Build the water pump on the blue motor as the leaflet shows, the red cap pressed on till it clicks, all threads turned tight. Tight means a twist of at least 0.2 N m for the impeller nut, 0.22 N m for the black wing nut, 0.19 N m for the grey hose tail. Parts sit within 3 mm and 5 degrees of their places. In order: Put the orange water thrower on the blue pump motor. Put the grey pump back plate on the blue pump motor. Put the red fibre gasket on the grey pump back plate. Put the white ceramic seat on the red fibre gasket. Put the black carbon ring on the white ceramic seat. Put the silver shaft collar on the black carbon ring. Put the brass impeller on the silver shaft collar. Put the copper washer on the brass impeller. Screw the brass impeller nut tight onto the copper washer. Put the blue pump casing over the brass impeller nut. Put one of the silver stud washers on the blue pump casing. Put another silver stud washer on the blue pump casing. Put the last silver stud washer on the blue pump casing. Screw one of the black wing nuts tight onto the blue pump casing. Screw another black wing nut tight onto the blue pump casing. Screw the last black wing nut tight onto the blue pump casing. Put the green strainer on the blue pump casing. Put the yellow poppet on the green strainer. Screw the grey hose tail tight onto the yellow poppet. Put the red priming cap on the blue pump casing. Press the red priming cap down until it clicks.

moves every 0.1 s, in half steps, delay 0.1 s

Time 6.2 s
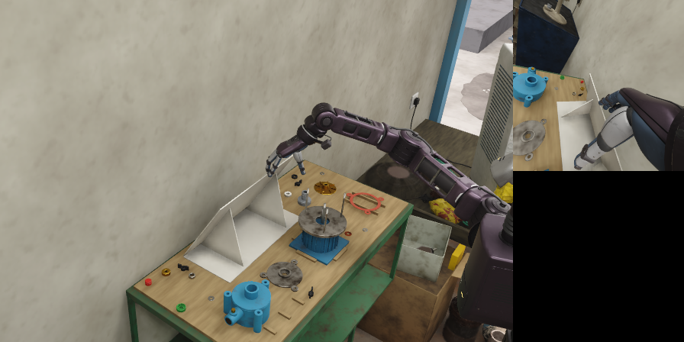C534 R531725590500600500401500488081t513490603i518589604m503590605r489590602l476588586e616703594

B547455486
B546455486
B544457487
B540461488
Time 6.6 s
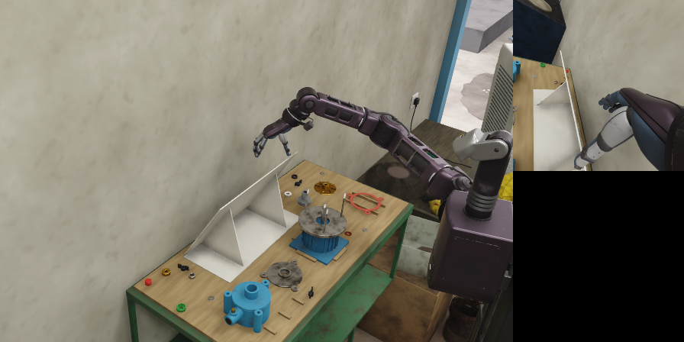C534 R522726620500600500400500492081t513490603i518589604m503590605r489590602l476588586e608703618

B534468490
B526475492
B516485495
hold
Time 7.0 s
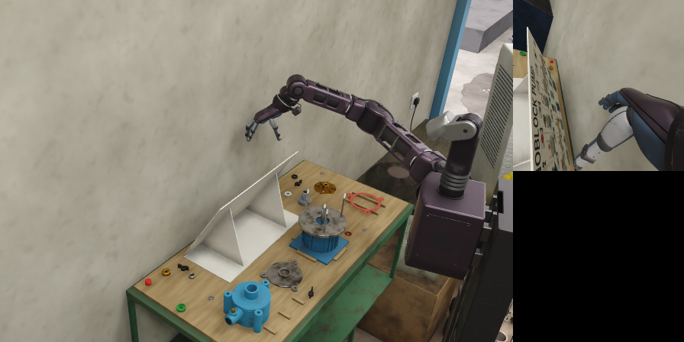C534 R516726642500600500400500495081t513490603i518589604m503590605r489590602l476588586e602703637

hold
hold
hold
hold
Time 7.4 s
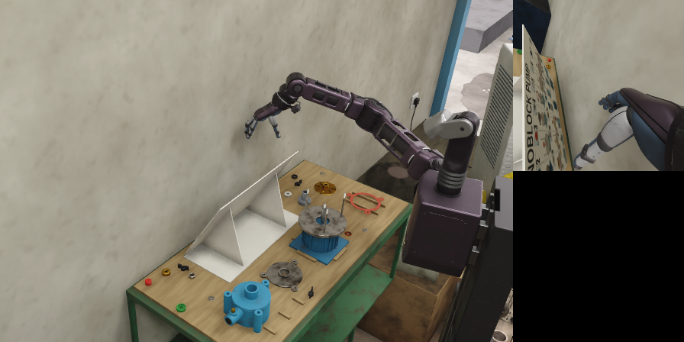C534 R516725642500600500400500495081t513490603i518589604m503590605r489590602l476588586e602703639

hold
hold
hold
hold
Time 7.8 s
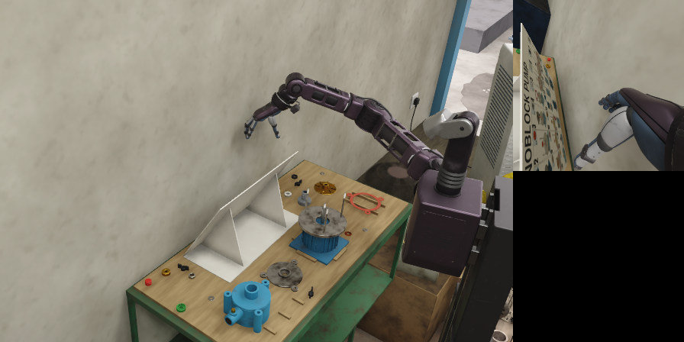C534 R516726643500600500400500495081t513490603i518589604m503590605r489590602l476588586e602703639

hold
hold
hold
Ri501500500r500489501l500497502
